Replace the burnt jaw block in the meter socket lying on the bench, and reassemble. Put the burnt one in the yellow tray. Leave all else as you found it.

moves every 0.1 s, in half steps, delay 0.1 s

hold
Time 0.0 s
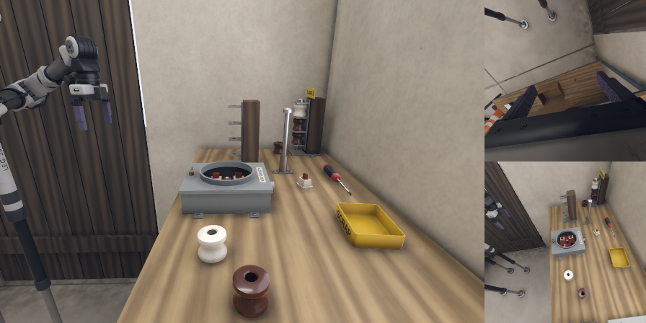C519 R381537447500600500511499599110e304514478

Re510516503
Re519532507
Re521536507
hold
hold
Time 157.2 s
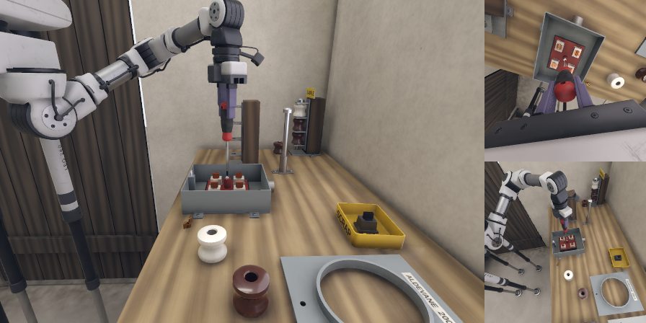C519 R491523409500600500565500424031e423482466

hold
R500500500500496500500
hold
hold
R498502501
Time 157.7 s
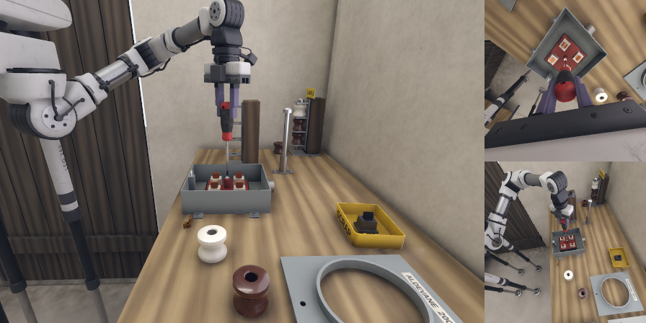C519 R491523409500600500584501445031e423482466

R498506501
R499510502
R500514500500508500500
R500510500500544500500
R500506500500584500500e518540510
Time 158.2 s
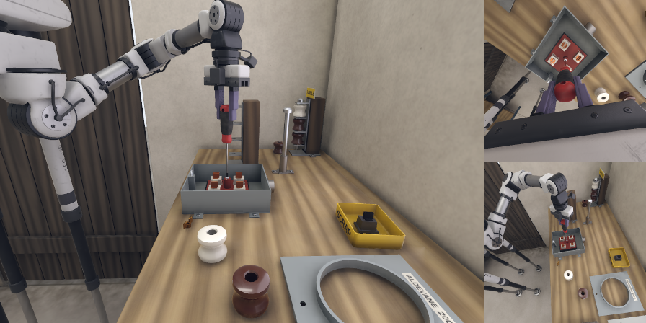C519 R491524409500600500580500440031e423483466

R502506501499604502500
R502506501499610502500
R500506500498610499500e507518504
R500506500498610499500
R500506500498610499500e502506501
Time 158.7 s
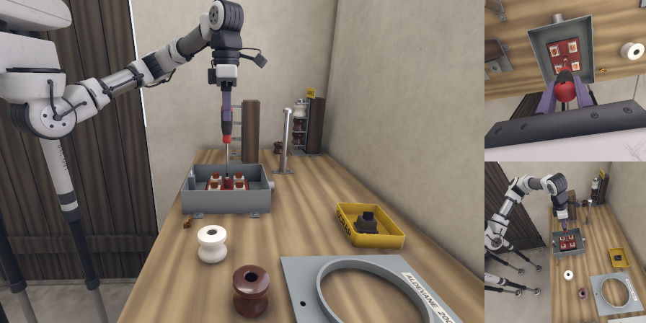C519 R491524409500600500498500400031e427491468

R502506499499608502500e500502500
R501506498500608500500e498496499
R501506498500610500500e499502502
R500506500498610501500e498500501
R502506501498610501500e500502500
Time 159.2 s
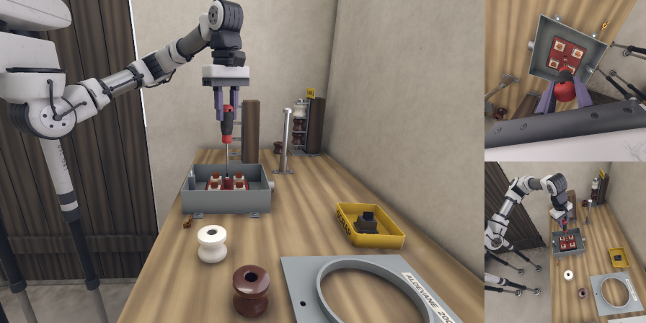C519 R491525409500600501414500448031e427491468

R501506498499610502500e504510501
R501506498500610500500e502504501
R500506500498608499500e499504502
R500506500498608501500e498498501
R501506498499610502500e499502502
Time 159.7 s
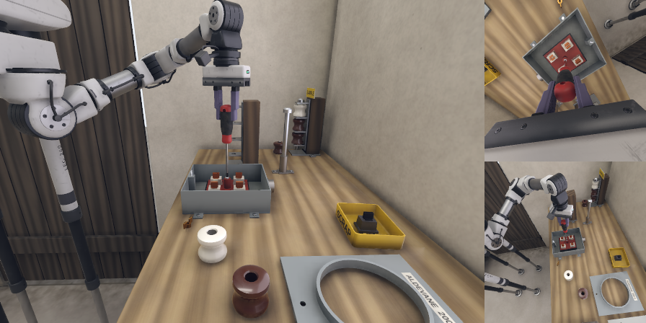C519 R491525409500600500410500544031e427492468

R501506498500610500500e500498500
R498506499500610500500
R500506500498610501500e499504502
R500506500499610502500e500502500
R501506498500608500500e504510501
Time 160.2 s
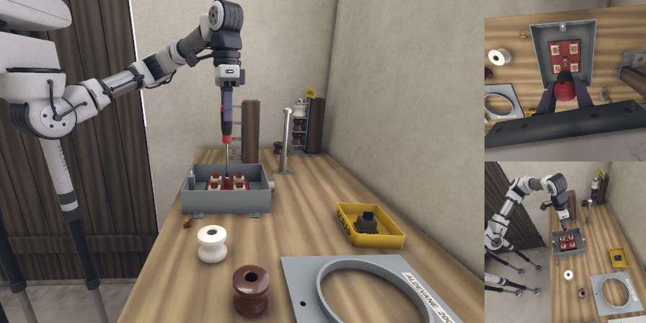C519 R491525409500600500489500599031e428492468

R501506498500610500500e502506501
R500506500499602502500
R500506500499564502500
R500504500500526500500
hold
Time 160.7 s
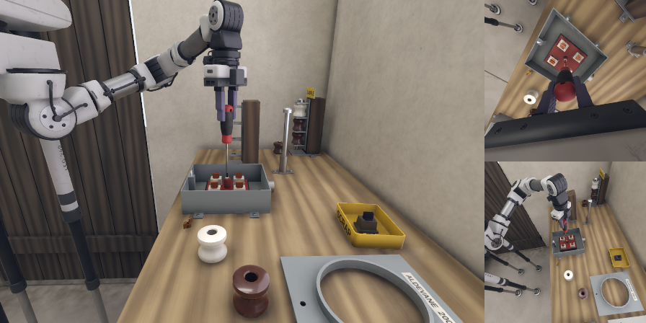C519 R491525409500600500562500578031e429494468

hold
R500496500
R500488500500492500500
R500488500500456500500e491472495
R501494498500416500500e483460495
R500498500500396500500
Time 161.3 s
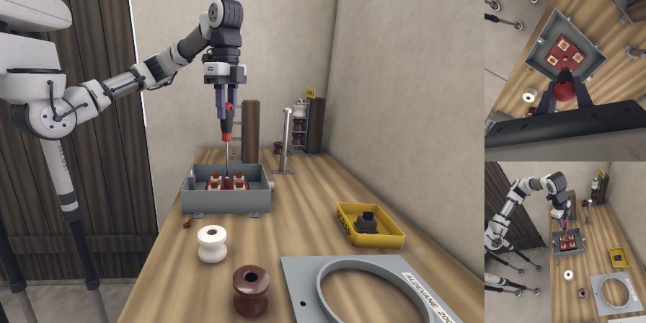C519 R491523409500600500552500585031e428492468

R500500500500392500500
R500500500500392500500
R500500500500392500500e493480494
R500500500502392501500e495486496
R500500500500394500500e500498500
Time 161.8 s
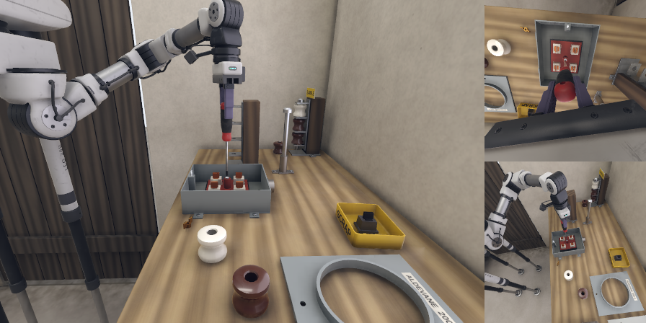C519 R491523409500600500457500590031e424483466

R500498500500394500500e496494499
R500498500500392500500e500502500
R500500500502392501500e500500500
R500500500502392501500e502504501
R500500500500392500500e498496499
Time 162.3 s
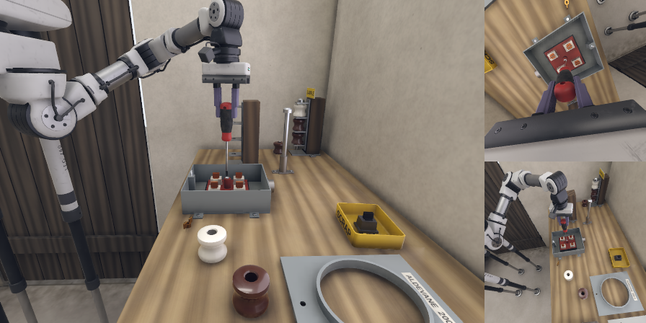C519 R491523409500600500401500513031e423482466

R500500500500392500500e498500501
R499498502502392501500e502504501
R499500502502392501500e500500500
R500500500502392499500e500498500
R500500500502392499500e498496499
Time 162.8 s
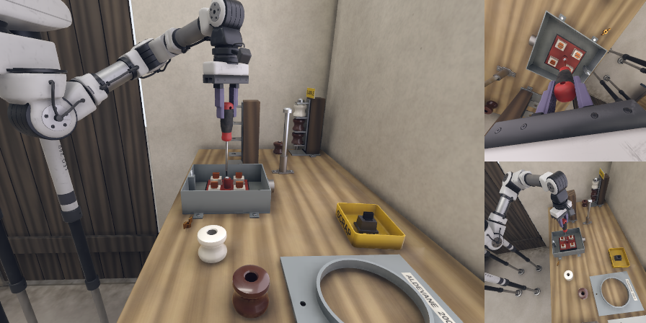C519 R491523409499600500436500423031e423482466

R500500500500392500500e502506501
R500498500500392500500e498496499
R500498500500394500500e500500500
R498498499502392501500e500498500
R500502500502392501500e502504501
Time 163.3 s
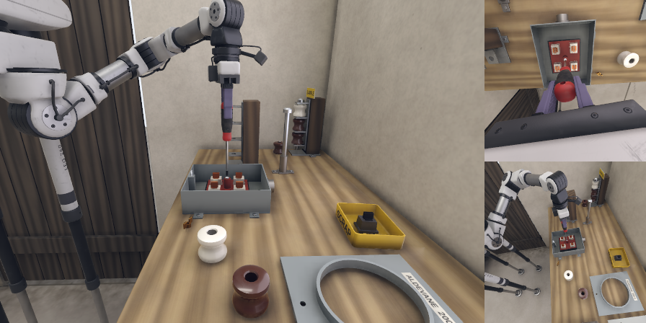C519 R491523409500600500530500405031e423482466

R500500500502400499500e502502501
R500500500500438500500
R500498500500476500500
hold
hold
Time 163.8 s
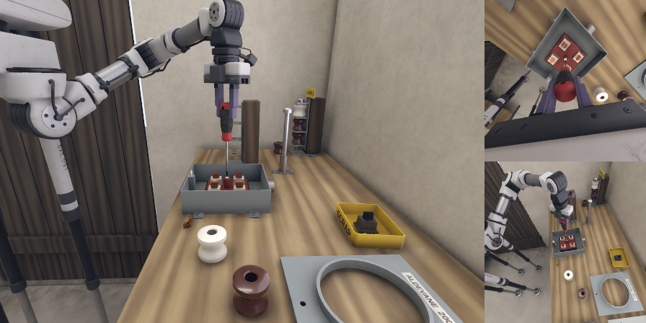C519 R491523409500600500584500445031e423482466

R500502500
R500506500
R500512500
R500514500500508500500
R500508500500544500500
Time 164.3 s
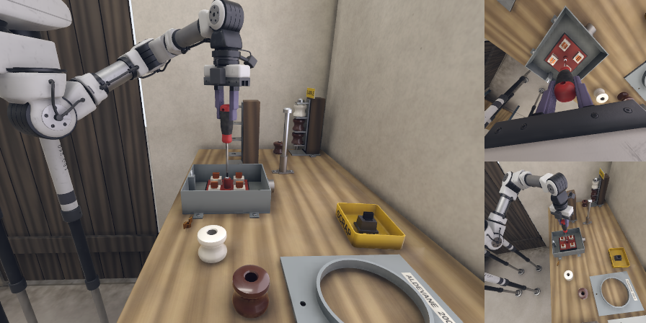C519 R491525409500600500583500445031e423483466

R500506500498584499500
R500506500498604501500e522552511
R500506500498610501500
R500506500498610501500e507520504
R500506500498610499500e501508502
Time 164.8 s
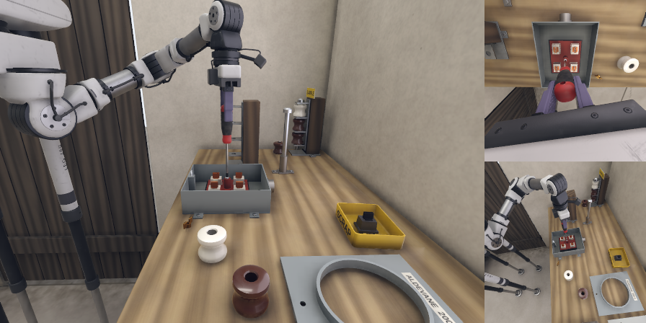C519 R491525409500600500517500402031e427491468

R501506498500610500500e498498499
R502506499499610502500e504506499
R502506501498608501500e502504501
R500506500498608501500e501506502
R501506498498610499500e498500501
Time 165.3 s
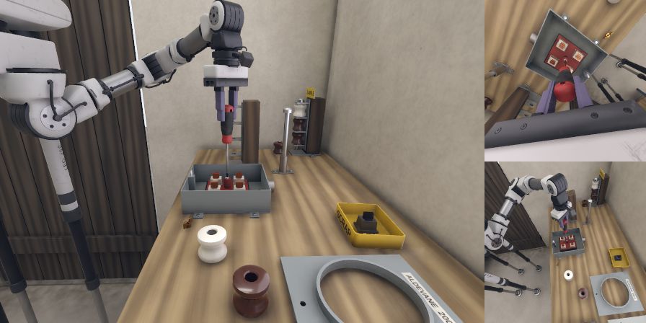C519 R491525409500600500427500432031e427491468

R501506498500610500500e500502500
R501506498499610502500e504510501
R500506500498610501500e502504501
R500506500498610501500e499504502
R501506498498608499500e498498501
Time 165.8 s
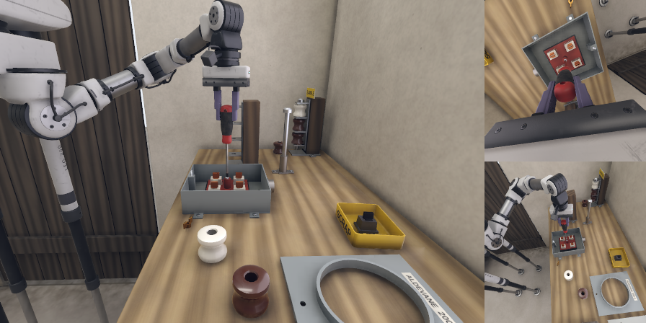C519 R491525409500600500403500526031e428492468

R501506498499608502500e502502501
R501506498499610502500e500500500
R500506500498610501500e503512503
R500506500498610501500e498500501
R500506500498610499500
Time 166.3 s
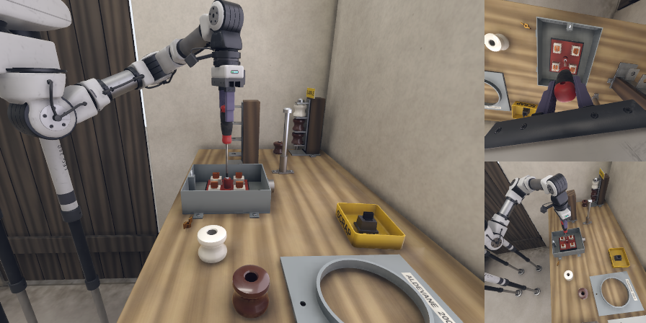C519 R491525409500600500460500592031e428492468

R498506499500610500500e506516502
R501506498499610502500e502504501
R500506500499602502500
R500506500500564500500
R500504500500524500500
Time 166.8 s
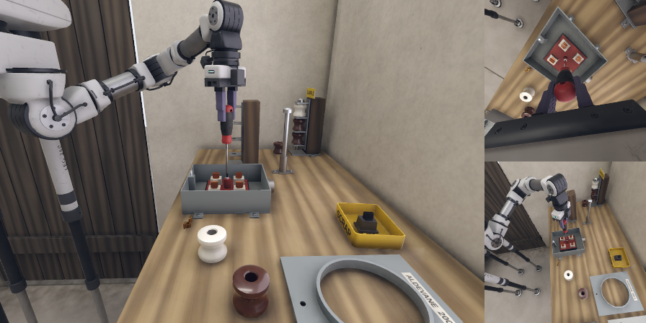C519 R491525409500600500559500581031e428494468

hold
hold
R500496500
R500488500500494500500
R500488500500456500500e491472495
R501494498500416500500e483460495
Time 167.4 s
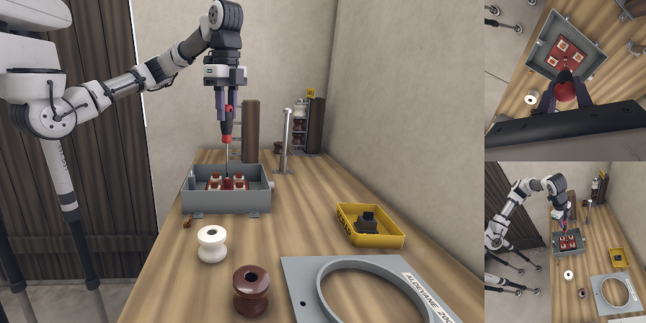C519 R491524409500600500561500579031e429494468

R500498500500396500500
R500500500500394500500
R500500500500392500500
R500498500500392500500e487474494
R499500502502392501500e493486496
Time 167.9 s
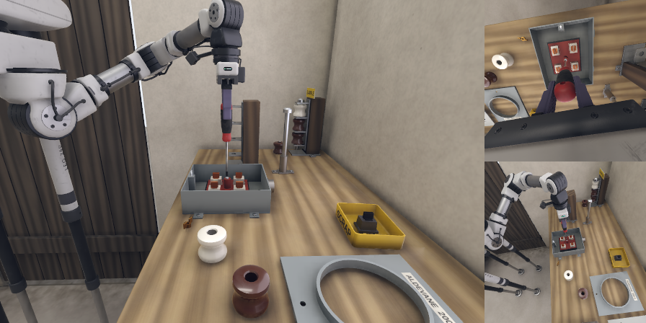C519 R491523408500600500476500597031e424484467

R500500500500394500500e502502501
R500500500500394500500e498496499
R500500500500392500500e500500500
R500498500502392501500e500502500
R500500500502392501500e504506501
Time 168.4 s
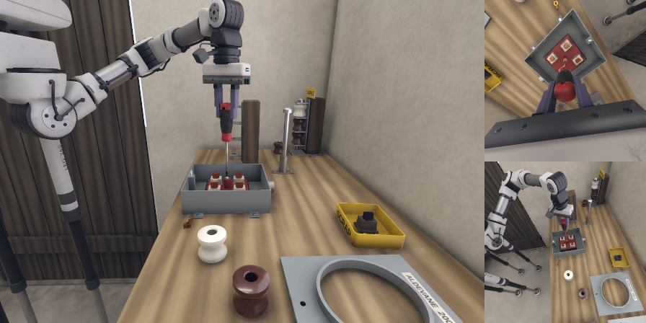C519 R491523409500600500405500533031e423482466

R500500500502392501500e498496499
R500500500501392498500e498498499
R500498500501392498500e501506502
R499500502500392500500e499502502
R500500500500392500500e500498500
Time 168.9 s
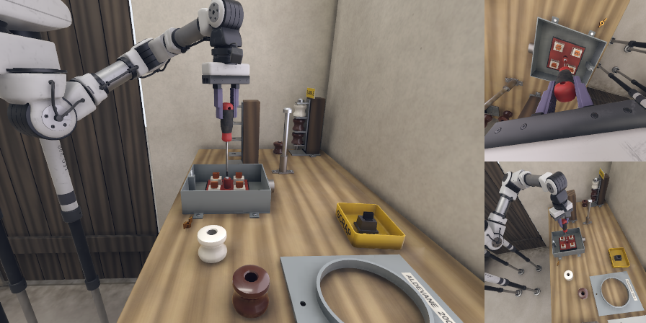C519 R491523409500600500422500438031e423483466

R500500500502392501500e499496498
R500498500502394501500e504504499
R500498500500392500500e498496499
R500500500500392500500e499500502
R498500499502392501500e500500500
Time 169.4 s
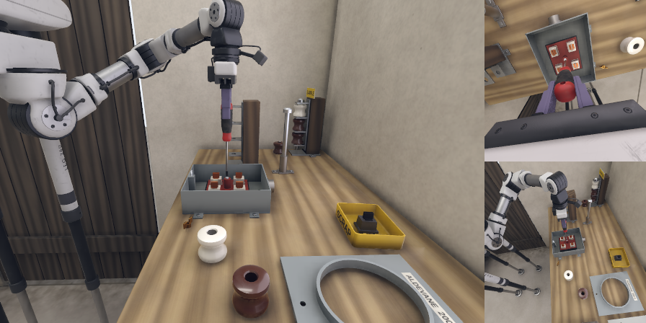C519 R491523409500600500510500401031e423482466

R500500500502392501500e502504501
R500500500502400501500
R500500500500438500500
R500498500501476498500
hold
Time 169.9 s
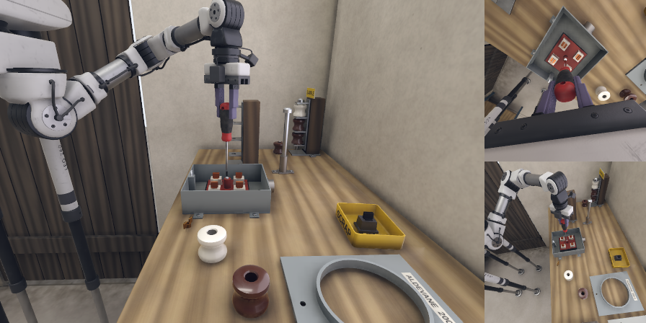C519 R491523409499600500582501443031e422480466

hold
R499502502
R499506502
R499510502
R500514500499508502500
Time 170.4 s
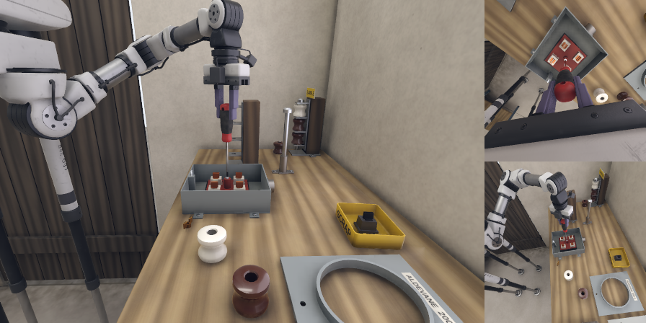C519 R491524409500600500584500445031e422480466

R500510500499544502500
R500506500500582500500
R500506500500600500500e522548511
R500506500500606500500
R500506500499608502500
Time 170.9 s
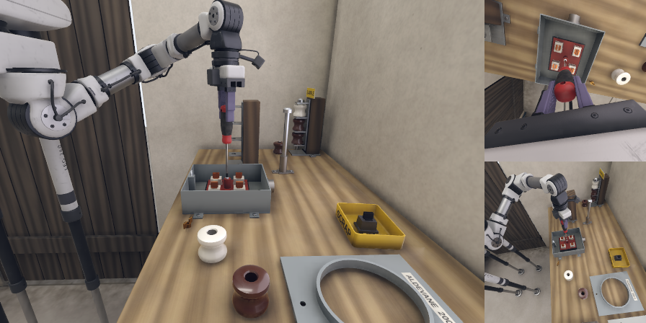C519 R491525409500600500540500408031e425487467

R500506500499602502500e505514504
R500506500500566500500e496494501
R499506502500528500500
hold
hold
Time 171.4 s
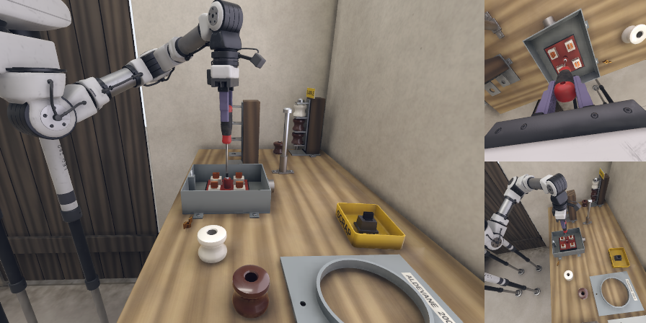C519 R491525409500600500485500401031e426490468

R500506500500500500507
R500504500500494500500
R500490500500494500500
R504474499500494500500
R516456501498486501500
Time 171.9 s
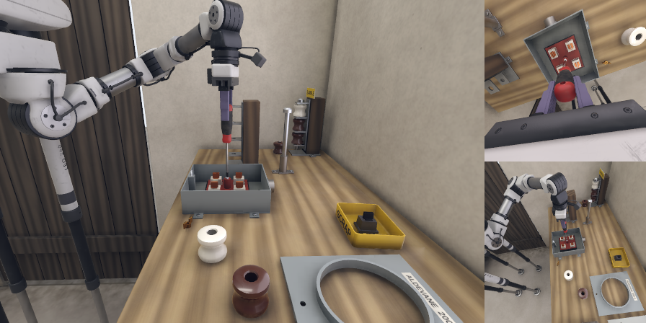C519 R491523409500600500488500401031e426489468

R535450502494470500500
R565456505489446501500
R589470508486424504500
R600490509483410507500
R602510508483406509500
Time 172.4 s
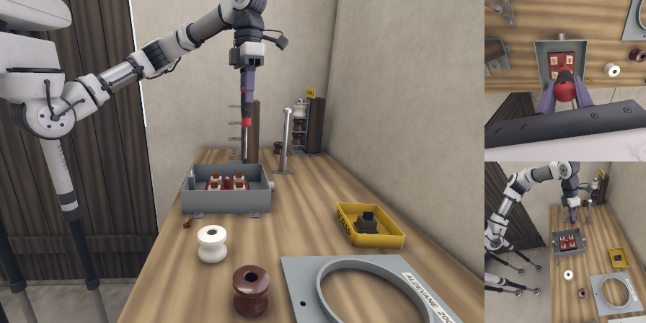C519 R506513410499600490535491407031e432483461

R600528509482406511500
R596542508483406516500
R593554509482406520500
R589558508483410522500
R574554505485424521500
